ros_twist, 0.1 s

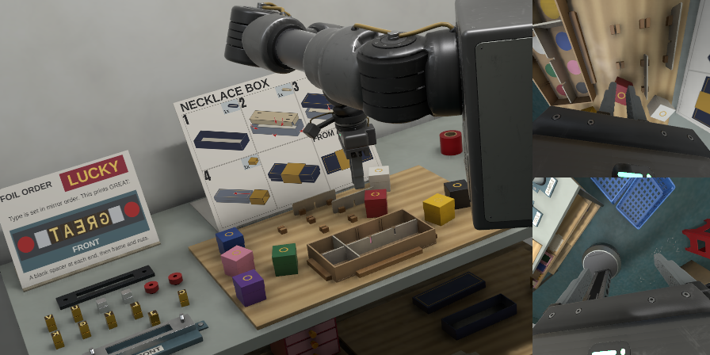R 445 -389 381, 0 0 -100, 0 -100 0, 110. L 540 381 96, -1 0 -100, 98 22 -1, 19. Base. Camera -1021 213 832, 89 20 -41, 15 -98 -16

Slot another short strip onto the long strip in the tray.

right_twist: {linear: {x: 0.000, y: 0.000, z: 0.000}, angular: {x: 0.00, y: 0.00, z: 0.00}}
right_gripper: {position: 0.110}
left_twist: {linear: {x: 0.178, y: -0.005, z: -0.028}, angular: {x: 0.02, y: 0.00, z: 0.98}}
left_gripper: {position: 0.019}
cmd_vel: {linear: {x: 0.000, y: 0.000}, angular: {z: 0.00}}
